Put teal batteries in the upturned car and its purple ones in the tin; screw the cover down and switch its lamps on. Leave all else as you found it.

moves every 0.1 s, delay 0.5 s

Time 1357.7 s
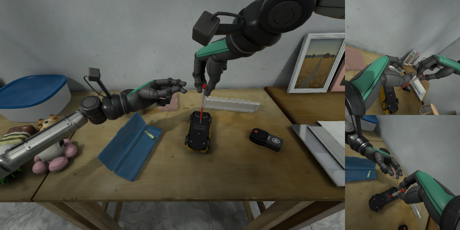C542 R518550330500600507458494590002t514539625i524556626m506556625r490543556l478542551e602509261 L502559335595504468468504405037t555451617i526396623m507402630r490458591l479462570e393567265 E505525

Lt495522513i490555527m499570519r502543516l503522512
Lt485535512i493576519m501598485r506585497l512558510
Lt473542502i498565504m503576456r507582460l519573478
Lt471537494m503533458r504547452l514551459
Lt482523494i501513497m501506481r502512470l509517467
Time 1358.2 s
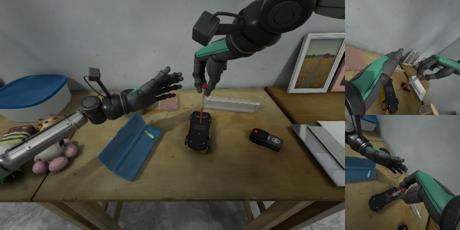C542 R518550330500600507458494590002t514539625i524556626m506556625r490543556l478542551e602509261 L502559335595504468468504405026t558397575i526362603m504350606r482362604l458382589e393567265 E505525

Lt491510496i500504499m500502493l503502488
Lt496504498m500500495r500500494l501500495
Rt503515495 L500501503506502502500
L500504510515506506500
L500507516523510510500r500500499
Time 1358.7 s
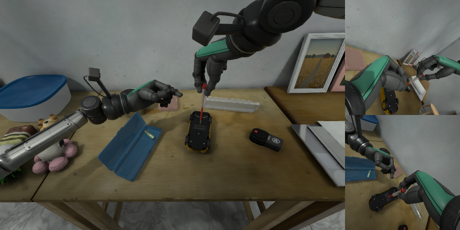C542 R518550330500600507458494590002t514539625i524556626m506556625r490543556l478542551e602509261 L502559335595504468468504405000t527449584i517449625m506456580r490459575l477461568e393567265 E505525

L500507518526511512500
L501507517527511512500
L501507515527511512500e521492521
L503508513527511512500e520490521
L505509512527510512500e519490519
